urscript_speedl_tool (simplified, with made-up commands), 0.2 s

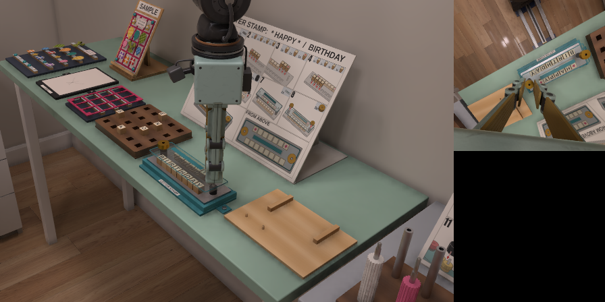R -6 530 814, 0 100 0, -7 0 100, 24. Camera 615, 2 52 86, 100 -4 0

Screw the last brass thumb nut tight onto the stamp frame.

speedl(in_tool([-0.001, 0.001, 0.023, 0.00, 0.00, 0.00]), a=5)
rq_move(234)
